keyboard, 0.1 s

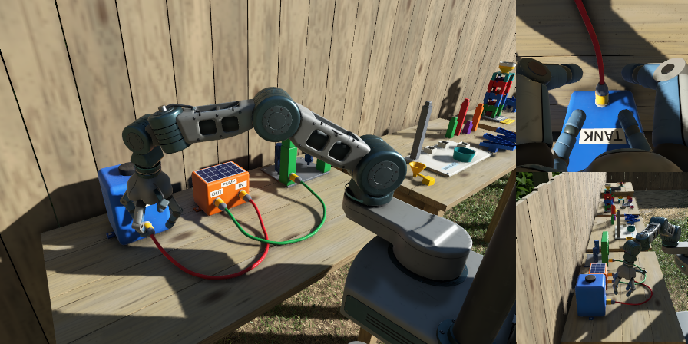R -276 497 696, -12 98 17, -97 -15 17, 72, tips 0 -45 157, 46 0 157, 0 46 157, -46 0 157. Base. Camera 630, 0 45 89, 100 -1 0

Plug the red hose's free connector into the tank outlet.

> d9 r16 s14 x1
